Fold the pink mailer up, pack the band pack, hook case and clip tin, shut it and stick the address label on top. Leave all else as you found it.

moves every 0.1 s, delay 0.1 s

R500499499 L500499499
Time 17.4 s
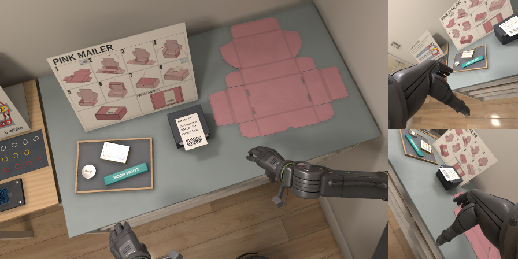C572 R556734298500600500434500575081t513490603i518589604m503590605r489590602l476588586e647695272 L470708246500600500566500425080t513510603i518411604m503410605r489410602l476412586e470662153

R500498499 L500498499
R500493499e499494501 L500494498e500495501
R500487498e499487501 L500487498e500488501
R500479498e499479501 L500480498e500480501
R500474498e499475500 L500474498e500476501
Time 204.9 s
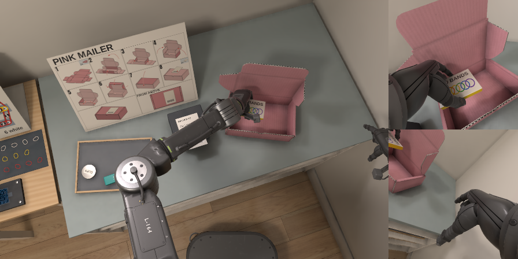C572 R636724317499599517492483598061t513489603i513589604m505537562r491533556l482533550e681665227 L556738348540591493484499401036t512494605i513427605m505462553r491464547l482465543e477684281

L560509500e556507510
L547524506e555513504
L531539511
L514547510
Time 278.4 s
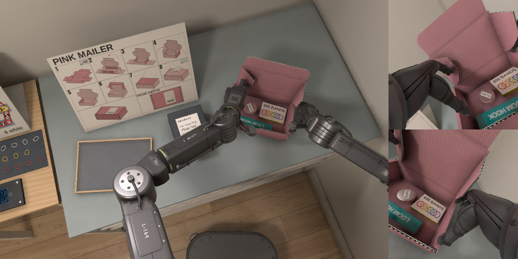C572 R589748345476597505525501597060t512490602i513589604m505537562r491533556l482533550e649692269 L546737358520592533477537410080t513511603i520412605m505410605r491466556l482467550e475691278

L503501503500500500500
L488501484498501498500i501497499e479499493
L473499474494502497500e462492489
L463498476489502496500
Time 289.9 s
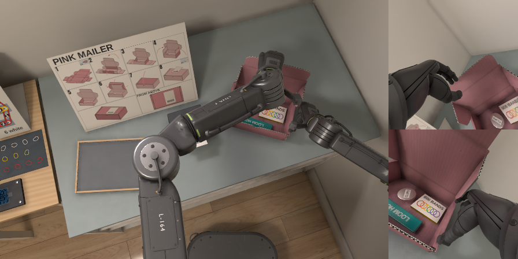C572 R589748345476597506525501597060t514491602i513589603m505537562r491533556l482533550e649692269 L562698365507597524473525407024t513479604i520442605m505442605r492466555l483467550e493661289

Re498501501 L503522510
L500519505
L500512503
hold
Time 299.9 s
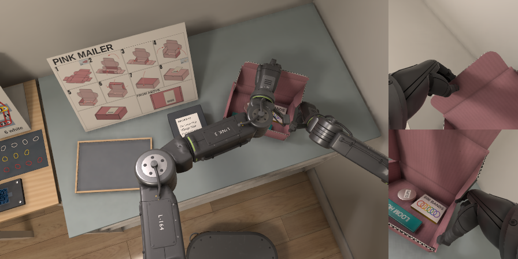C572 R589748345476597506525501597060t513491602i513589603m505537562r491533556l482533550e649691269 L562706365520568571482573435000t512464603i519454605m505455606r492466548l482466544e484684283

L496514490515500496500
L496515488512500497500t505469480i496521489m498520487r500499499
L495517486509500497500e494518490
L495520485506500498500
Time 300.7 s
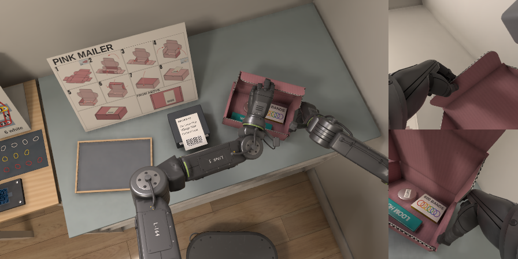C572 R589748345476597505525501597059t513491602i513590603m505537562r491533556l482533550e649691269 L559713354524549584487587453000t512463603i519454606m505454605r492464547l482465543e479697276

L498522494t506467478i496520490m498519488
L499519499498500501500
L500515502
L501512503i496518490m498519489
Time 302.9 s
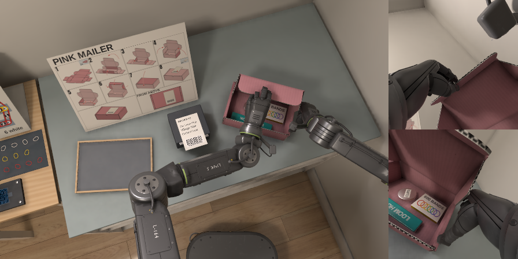C572 R589748344476597505525501597059t513492602i513590603m505537562r491533556l482533550e649691269 L558717351524547585487588454000t513464604i521454605m506452605r492464547l482465543e478699274

L498518495t500501500i499499500m499500500e498503498
L498521495t500501500i500499500m500499500e499504497
L498522496t500501499i500500499m500500499e500505497
L499522496t500501499i499500499m500500499
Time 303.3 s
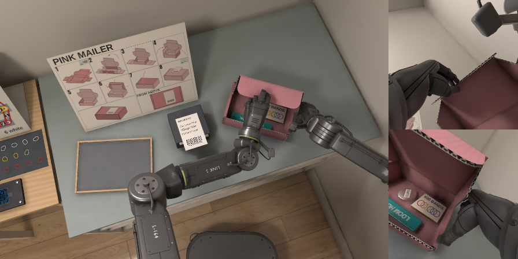C572 R589748345476597506525501597059t513491602i513589604m505537562r491533556l482533550e649691269 L558721349524549584487587453007t513468605i520449606m505447606r492464547l482465543e477701273

L499522496t500507499i499495499m500496499r500500501l500501502
L499522496t500514499i500489499m500490499r500500503l500502505
L499520497t500521499i500482498m500485498r500501503l500501504
L499518497t500521500i499478497m499481497r500502505
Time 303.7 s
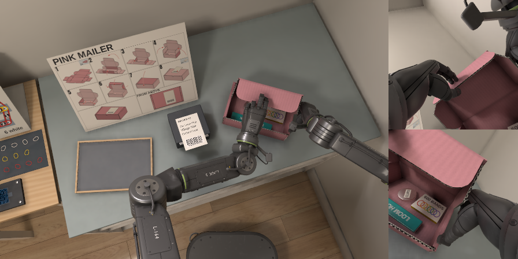C572 R589748345476597506525501597059t513491602i513589604m505537562r491533556l482533550e649691269 L557727347524549584487587453027t513478604i520439606m505437606r492464549l482467546e477703271

L499505497496500502500i499479497m499482497r500501503l501500501
L498481495489499504500i499485498m499488498l501500501e486483506
L497458496483499505500m500495499r500500502l500500501e480468513
L498447498479500506500i500499500m500501500l500500501e482457518
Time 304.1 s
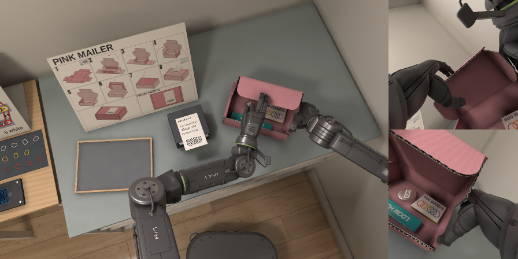C572 R589748345476597506525500597059t513491602i513589604m505537562r491533556l482533550e649691269 L556725345522555581485584447068t512495604i519414602m505415602r492465552l482467548e474700272

L500447505478501507500i501508502m500504501l500500501e489453520
L503451514478501507500i501511503m501508503r500500502l500500501e499450522
L505457523478501507500i501510503m501509503l500500501
L507465530478500507500
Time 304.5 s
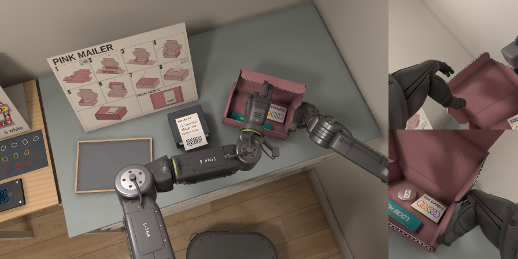C572 R589748345476597506525500597059t513491602i513589604m505537562r491533556l482533550e649691269 L556708347518575564480566428062t512496604i520422605m505419604r492466555l482467549e472683280

L508473536478500507500i500503500m500505500r500501501l501500501
L510481540478500507500
L510489542478500506500m500501500
L510496542478500506500
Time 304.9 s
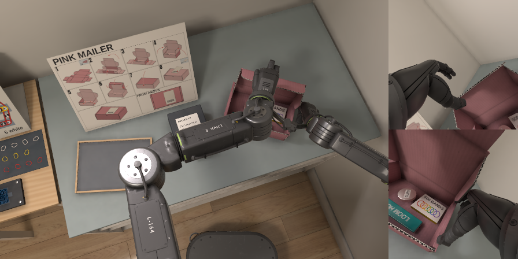C572 R589748345476597506525500597059t513491602i513589604m505537562r491533556l482533550e649691269 L558700359511590542475544413057t513496604i520426605m505426605r492466556l482467550e482670286

L508502538480500505500
L506505531483500505500
L504506522489500503500
L502505512494499502500
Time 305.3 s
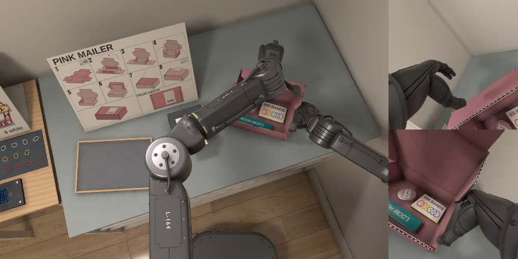C572 R589748345476597506525500597060t513490602i513589604m505537562r491533556l482533550e649691269 L561700370506598520473521406057t513496604i520426605m506426605r492467556l482467550e497664289

hold
hold
hold
hold
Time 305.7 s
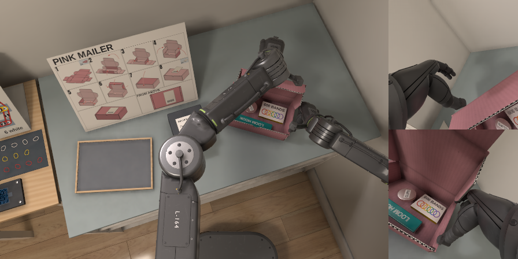C572 R589748345476597506525500597060t513490602i513589604m505537562r491533556l482533550e649691269 L561701372505598517473517405057t513496604i520426605m506426605r492467556l482467550e500664289

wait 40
Rt495504501
hold
hold
hold
hold
hold
hold
hold
hold
L498508494499500500500
L496514488498500500500e487503500
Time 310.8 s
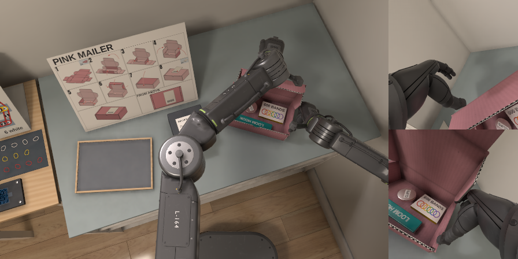C572 R589748345476597506525500597059t513491603i513588604m505537562r491533556l482533550e649691269 L561701372505598517473517405057t513496604i520426605m506426605r492467556l482467550e499665289

L495516486498500501500
L495514488498500501500
L496513489
L496516488
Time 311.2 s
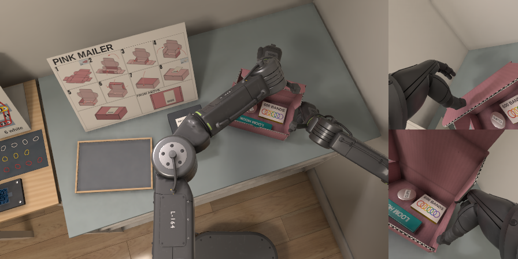C572 R589748345476597506525500597059t513491603i513588604m505537562r491533556l482533550e649691269 L560706367504599515473516405057t513496604i520426605m506426605r492467556l482467550e494666289

L495523484498501500500t500500501
L494530481497500500500
L494531480496500501500
L494529480496500501500
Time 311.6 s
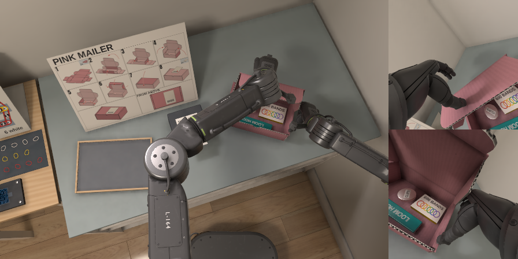C572 R589748345476597506525501597059t513491603i513589604m505537562r491533556l482533550e649691269 L558713361504599513473514405057t512496605i520426605m506426605r492467556l482467550e489670287

L494527481495500502500t500499500
L494527482
L495528485497500501500
L496529487e494511497
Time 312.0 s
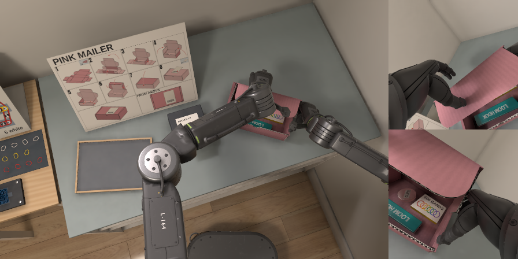C572 R589748345476597506525501597059t513491603i513589604m505537562r491533556l482533550e649691269 L556722354502600508473509404057t512496605i520426605m506426605r492467556l482467550e486675286

L497528492t501499500
L499526495499500500500
L500523499
L500520500t501496500
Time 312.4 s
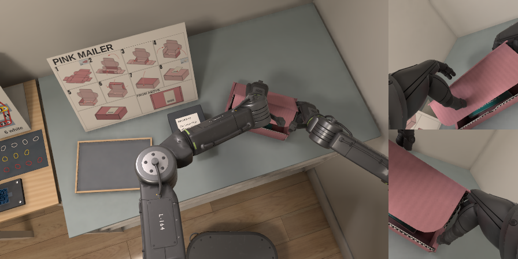C572 R589748345476597506525501597059t513491603i513589604m505537562r491533556l482533550e649691269 L555731351502600507473507404060t512499604i520426605m506426605r492467556l482467550e485678285

Rt496503500 L500520501t501495500
L500519500t501493500
L500514501501500500500t501492500
Lt501492500
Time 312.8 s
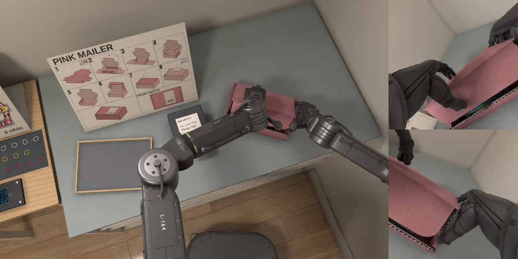C572 R589748345476597506525501597059t513491603i513589604m505537562r491533556l482533550e649691269 L555737350502600506473507404060t513499604i520426605m506426605r492467556l482467550e485681284

L501504502t501492501
hold
Lt500492501
hold
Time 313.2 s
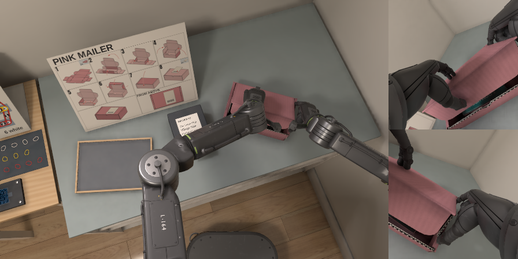C572 R589748345476597506525501597059t513491603i513589604m505537562r491533556l482533550e649691269 L555738350502600507473507404059t513498604i520426605m506426605r492467556l482467550e486682284

Lt501491500
hold
Lt501491500
hold
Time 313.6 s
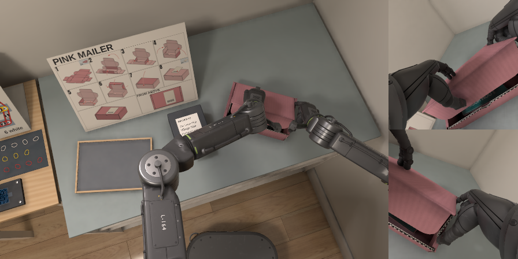C572 R589748345476597506525501597059t513491603i513589604m505537562r491533556l482533550e649691269 L555738350502600507473507404057t512496604i520426605m506426605r492467556l482467550e486682284

hold
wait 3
Lt502492501
hold
hold
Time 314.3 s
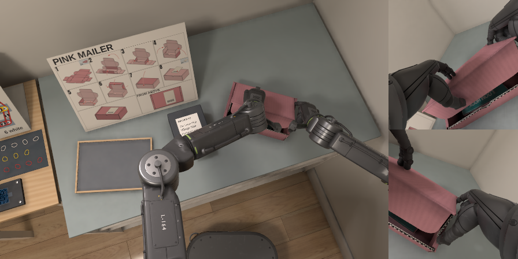C572 R589748345476597506525501597059t513491603i513589604m505537562r491533556l482533550e649691269 L555738350502600507473507404057t512495604i520426605m506426605r492467556l482467550e486682284

hold
hold
Lt502493500
hold
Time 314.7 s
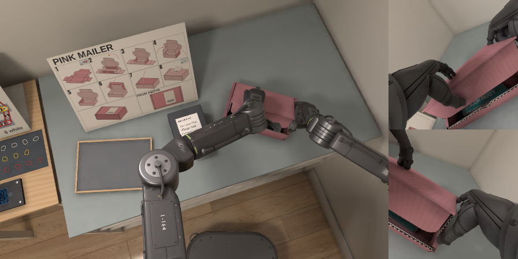C572 R589748345476597506525500597059t513491603i513589604m505537562r491533556l482533550e649691269 L555738350502600507473507404056t513495605i520426605m506426605r492467556l482467550e486682284

Lt502494500
hold
hold
hold
hold
Lt501495500
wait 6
Rt496503500 Lt501495500
hold
hold
Lt501496500
hold
hold
hold
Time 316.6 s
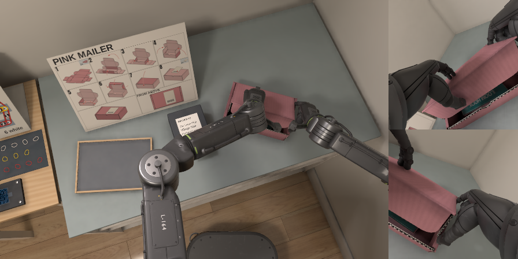C572 R589748345476597506525500597059t513491602i513589604m505537562r491533556l482533550e649691269 L555738350502600507473507404057t513496605i520426605m506426605r492467556l482467550e486682284

Lt502495500
hold
hold
hold
hold
Lt501495501
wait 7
L499505500505501498500
L498509497510501497500
L498512496512500496500
L498512496511500497500
